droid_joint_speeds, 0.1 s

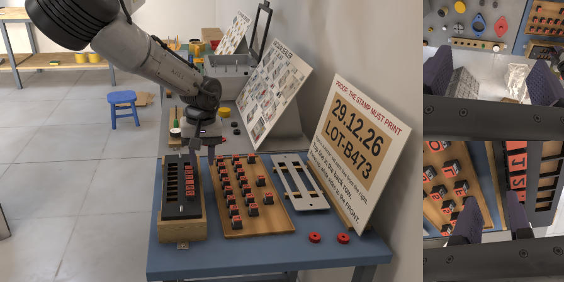R joints 33 81 -82 121 53 -55 137, 272 -418 108, 0 0 -100, -100 -6 0, 33. L joints 97 8 -82 97 98 -98 90, 444 -63 482, 0 0 -100, 0 -100 0, 94. Torso joints 417. Base. Camera 274 -1141 546, 3 88 -48, 100 -3 0

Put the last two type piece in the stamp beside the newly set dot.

[0.71, -0.34, -0.32, -0.68, 0.51, -0.09, -0.57, 0.65, 0.00, 0.00, 0.00, -0.01, 0.00, 0.00, -0.01, 0.00, 0.000, 0.000, 0.000, 0.00]
